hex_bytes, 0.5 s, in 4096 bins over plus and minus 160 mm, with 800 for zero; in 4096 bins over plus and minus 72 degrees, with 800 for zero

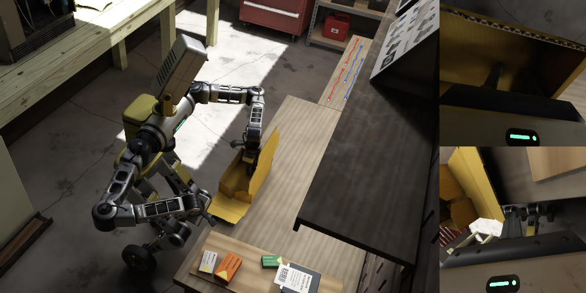R 11 1328 978, 25 87 43, -44 50 -75, 0. L 209 1332 1237, 5 100 -2, 44 0 90, 44. Base. Camera 1347, 4 70 72, 100 -5 0

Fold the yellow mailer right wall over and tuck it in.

7E356070D5E48037FFFFF80080080080080080098A800800800
